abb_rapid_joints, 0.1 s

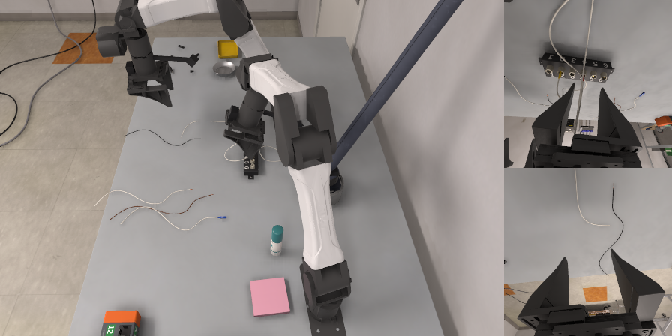R joints 0 28 72 83 89 0, 397 -296 114, -6 1 -100, 0 100 1, 75. L joints 77 37 69 72 110 70, 178 -110 61, 34 4 -94, 9 99 7, 44. Camera 236 588 796, -5 -65 -76, -100 8 0
T_ROB_R: MoveAbsJ [0.3,27.9,71.9,83.4,89.3,0.1], vmax, fine, tool0;
T_ROB_R: g_MoveTo 75.0;
T_ROB_L: MoveAbsJ [76.5,36.6,68.9,71.8,110.0,70.4], vmax, fine, tool0;
T_ROB_L: g_MoveTo 44.0;

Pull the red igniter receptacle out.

T_ROB_L: MoveAbsJ [76.5,36.4,69.5,71.6,110.0,70.4], vmax, fine, tool0;
